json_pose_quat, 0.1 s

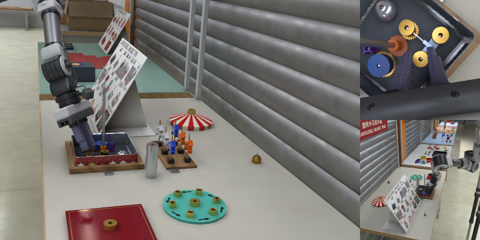R 598 -72 47, 36 -28 -89, -61 -79 1, 22. Base. Camera 496 -1214 509, 29 90 -31, 96 -28 7
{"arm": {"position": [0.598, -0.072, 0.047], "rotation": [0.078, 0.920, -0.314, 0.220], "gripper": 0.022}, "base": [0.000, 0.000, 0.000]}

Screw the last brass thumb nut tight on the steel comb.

{"arm": {"position": [0.598, -0.072, 0.046], "rotation": [0.112, 0.851, -0.471, 0.204], "gripper": 0.000}}
